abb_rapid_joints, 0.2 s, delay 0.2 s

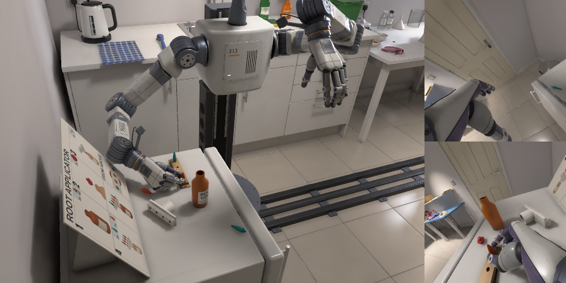R joints -14 49 19 98 110 -61 3, 455 -354 877, 0 87 -49, 100 0 -1, 7, tips 15 31 124, 16 61 126, 6 44 66, -10 41 59, -22 41 53. L joints 109 8 -71 68 67 -98 56, 625 -17 1226, 0 0 -100, -100 0 0, 96, tips 15 12 123, 21 -106 124, 4 -106 125, -13 -107 122, -28 -104 102. Torso joints 659. Base. Camera 1301 -581 1638, -76 30 -57, 35 94 3
T_ROB_R: MoveAbsJ [-14.0,48.6,18.7,98.4,109.9,-61.1,2.9], vmax, fine, tool0;
T_ROB_R: g_MoveTo 7.1;
T_ROB_R: Set_thumb [15.3,30.6,124.5];
T_ROB_R: Set_index [16.2,61.2,126.1];
T_ROB_R: Set_middle [6.3,44.1,66.3];
T_ROB_R: Set_ring [-10.3,41.2,58.5];
T_ROB_R: Set_little [-21.7,40.6,53.3];
T_ROB_L: MoveAbsJ [108.9,7.7,-70.9,68.5,67.1,-98.1,56.2], vmax, fine, tool0;
T_ROB_L: g_MoveTo 96.0;
T_ROB_L: Set_thumb [15.1,12.0,123.1];
T_ROB_L: Set_index [21.1,-105.7,124.2];
T_ROB_L: Set_middle [4.0,-106.2,125.3];
T_ROB_L: Set_ring [-12.5,-106.9,121.5];
T_ROB_L: Set_little [-28.1,-104.4,102.2];
Set_torso [659.3];
Set_base [0.0,0.0,0.0];

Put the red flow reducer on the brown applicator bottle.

T_ROB_R: MoveAbsJ [-14.2,49.7,20.3,98.5,110.8,-62.2,3.8], vmax, fine, tool0;
T_ROB_R: g_MoveTo 15.8;
T_ROB_R: Set_thumb [15.3,25.3,124.5];
T_ROB_R: Set_index [15.1,68.6,125.5];
T_ROB_R: Set_middle [6.4,45.0,71.1];
T_ROB_R: Set_ring [-10.2,39.3,62.6];
T_ROB_R: Set_little [-21.8,40.6,56.7];
